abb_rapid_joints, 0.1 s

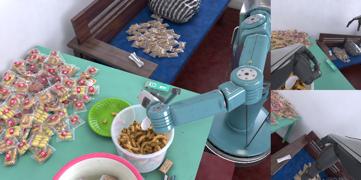R joints 111 8 -77 88 61 -96 75, 567 25 281, 0 0 -100, 100 0 0, 96, tips 15 -12 123, 21 106 124, 4 106 125. L joints 71 98 -72 62 156 -88 -33, 359 555 205, -19 -75 -63, -98 17 9, 0, tips 17 -36 107, 19 -55 108, 7 -45 64. Torso joints 208. Camera 160 1269 1085, 25 -61 -75, -93 -38 1
T_ROB_R: MoveAbsJ [110.8,7.6,-77.2,87.8,60.9,-96.5,75.2], vmax, fine, tool0;
T_ROB_R: g_MoveTo 96.0;
T_ROB_R: Set_thumb [15.0,-12.0,123.1];
T_ROB_R: Set_index [21.2,105.6,124.3];
T_ROB_R: Set_middle [4.0,106.3,125.3];
T_ROB_L: MoveAbsJ [70.9,98.1,-72.4,62.1,156.2,-87.9,-32.6], vmax, fine, tool0;
T_ROB_L: g_MoveTo 0.0;
T_ROB_L: Set_thumb [16.6,-36.0,107.0];
T_ROB_L: Set_index [18.7,-55.0,108.1];
T_ROB_L: Set_middle [6.7,-45.1,63.6];
Set_torso [207.7];

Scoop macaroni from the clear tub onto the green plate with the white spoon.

T_ROB_L: MoveAbsJ [69.4,91.5,-74.8,50.0,158.0,-92.1,-37.3], vmax, fine, tool0;
T_ROB_L: Set_thumb [20.6,-56.1,94.0];
T_ROB_L: Set_index [22.6,-38.0,96.1];
T_ROB_L: Set_middle [6.7,-45.4,63.6];
